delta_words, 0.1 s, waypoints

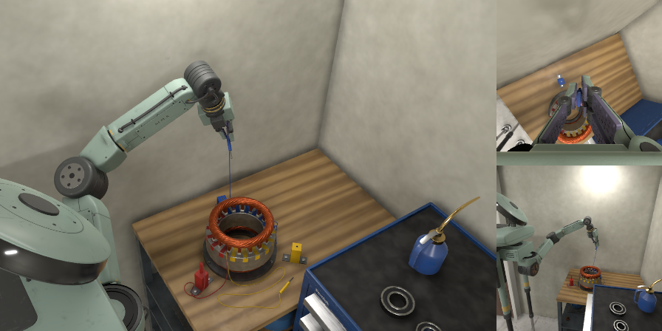R -19 861 1083, 23 91 35, 96 -28 8, 7. Base. Camera 1989, 3 67 74, 100 -5 0

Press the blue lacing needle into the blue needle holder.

R right 19 up 99 away 6 tipaway 17 cw 14 tipright 4 close 7 B500500500
